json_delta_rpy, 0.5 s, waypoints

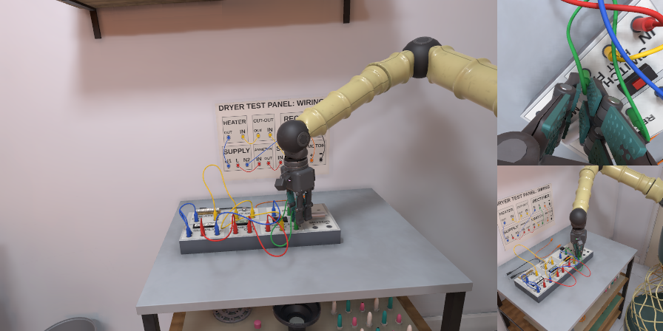R 648 -87 84, -3 -9 -100, 95 -30 0, 10. Camera 176 597 499, 66 -68 -30, -73 -68 -6

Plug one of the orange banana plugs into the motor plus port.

{"arm": {"position": {"x": -0.6, "y": -0.9, "z": 3.2}, "rotation": {"roll": 0.1, "pitch": 0.4, "yaw": 0.0}, "grip": 0.23}}
